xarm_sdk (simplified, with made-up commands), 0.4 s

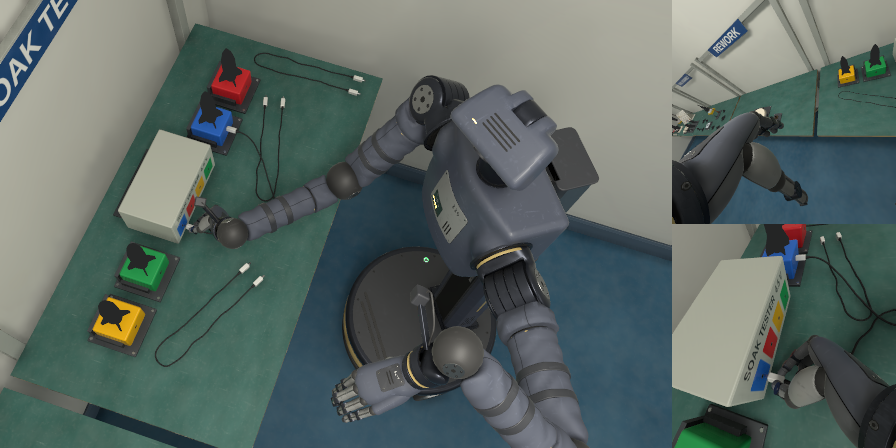R 659 -257 49, 71 -13 -69, -52 -76 -39, 2, tips 18 34 123, 16 56 124, 7 46 63, -10 43 55, -22 42 51. L 402 325 532, 0 0 -100, -100 0 0, 96, tips 15 12 123, 21 -106 124, 4 -106 125, -13 -107 122, -28 -104 102. Base. Camera 566 474 1635, -16 -37 -91, -96 27 5
right.set_servo_cartesian([659.5, -256.8, 48.5, -150.8, -37.3, -53.1])
right.set_gripper_position(15)
right.move_thumb(17.9, 34.2, 123.3)
right.move_index(16.2, 56.1, 124.1)
right.move_middle(6.9, 45.5, 62.6)
right.move_ring(-10.3, 43.2, 55.4)
right.move_little(-21.9, 41.8, 50.7)
left.set_servo_cartesian([402.1, 325.0, 532.3, 180.0, 0.0, -90.0])
left.set_gripper_position(850)
left.move_thumb(15.0, 12.0, 123.1)
left.move_index(21.1, -105.7, 124.2)
left.move_middle(4.0, -106.2, 125.3)
left.move_ring(-12.5, -106.9, 121.5)
left.move_little(-28.1, -104.4, 102.2)
base.move(0.0, 0.0, 0.0)

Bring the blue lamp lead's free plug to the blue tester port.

right.set_servo_cartesian([666.6, -260.8, 48.4, -137.5, -32.8, -60.9])
right.set_gripper_position(0)
right.move_thumb(18.7, 44.9, 120.3)
right.move_index(18.3, 45.4, 120.0)
right.move_middle(6.9, 45.6, 62.8)
right.move_ring(-10.2, 43.3, 55.8)
right.move_little(-21.3, 41.1, 51.0)
left.set_servo_cartesian([401.9, 324.9, 532.4, 180.0, 0.0, -90.0])
